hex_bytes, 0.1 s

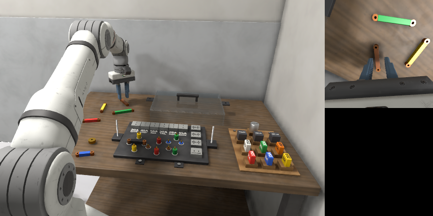R -181 419 1009, 1 100 0, -84 0 -54, 27. Base. Camera 458, 0 43 90, 100 -1 0

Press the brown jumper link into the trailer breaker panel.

800800800800800800C1D800800800
